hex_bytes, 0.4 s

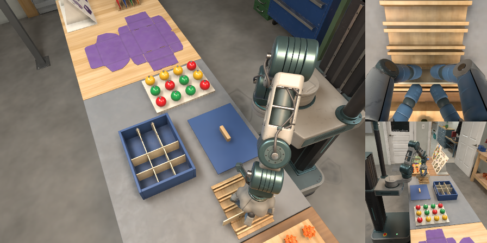R 166 864 245, 0 100 0, 93 0 -36, 26, tips 0 -22 157, 22 0 158, 0 23 157, -23 0 157. Base. Camera 931, -5 82 57, 100 7 0

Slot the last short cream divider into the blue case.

7FF7FE83E800800800DEA80083B7FF7C78008008007CC801848800802800800800
